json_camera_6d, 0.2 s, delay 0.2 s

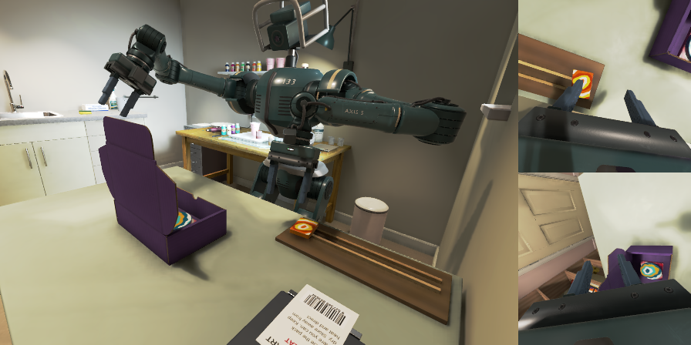R -375 -171 629, -39 91 -16, 49 35 80, 46. L 65 51 589, -18 98 12, -84 -21 50, 76. Base. Camera 342, 4 -95 -32
{"right": {"position": [-0.375, -0.171, 0.629], "rotation": [-0.779, -0.229, 0.584, 0.493, 0.354, 0.795], "gripper": 0.046}, "left": {"position": [0.065, 0.051, 0.589], "rotation": [-0.516, 0.007, -0.856, -0.838, -0.213, 0.503], "gripper": 0.076}, "base": [0.000, 0.000, 0.000]}

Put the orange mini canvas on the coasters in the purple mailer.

{"right": {"position": [-0.374, -0.171, 0.629], "rotation": [-0.778, -0.230, 0.584, 0.493, 0.354, 0.795], "gripper": 0.046}, "left": {"position": [0.128, 0.055, 0.589], "rotation": [-0.500, 0.011, -0.866, -0.848, -0.207, 0.487], "gripper": 0.076}, "base": [0.000, 0.000, 0.000]}
